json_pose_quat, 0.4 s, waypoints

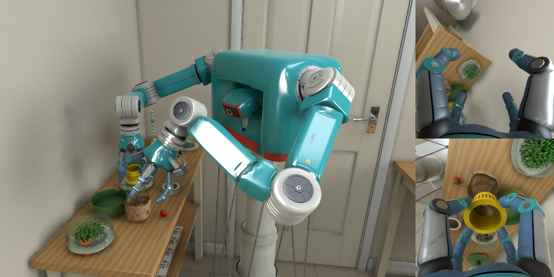R 446 -135 1036, 1 0 -100, 51 -86 0, 58, tips 0 -35 123, 36 0 123, 0 36 123, -35 0 123. L 497 162 1125, 55 -15 -82, 54 81 21, 93, tips 0 53 123, 54 0 124, 0 -54 124, -54 0 124. Base. Camera 659 827 1492, -43 -83 -35, -89 46 0
{"right": {"position": [0.446, -0.135, 1.036], "rotation": [0.001, 0.964, 0.264, 0.004], "gripper": 0.058, "thumb": [0.000, -0.035, 0.123], "index": [0.036, 0.000, 0.123], "middle": [0.000, 0.036, 0.123], "ring": [-0.035, 0.000, 0.123]}, "left": {"position": [0.497, 0.162, 1.125], "rotation": [0.297, 0.304, 0.905, 0.017], "gripper": 0.093, "thumb": [0.000, 0.053, 0.123], "index": [0.054, 0.000, 0.124], "middle": [0.000, -0.054, 0.124], "ring": [-0.054, 0.000, 0.124]}, "base": [0.000, 0.000, 0.000]}

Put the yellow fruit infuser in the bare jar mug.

{"right": {"position": [0.443, -0.129, 1.007], "rotation": [0.002, 0.962, 0.272, 0.003], "gripper": 0.043, "thumb": [0.000, -0.021, 0.119], "index": [0.016, 0.001, 0.117], "middle": [0.000, 0.015, 0.116], "ring": [-0.015, 0.001, 0.117]}, "left": {"position": [0.496, 0.163, 1.125], "gripper": 0.094, "index": [0.054, 0.000, 0.123], "middle": [0.000, -0.054, 0.123], "ring": [-0.054, 0.000, 0.123]}}
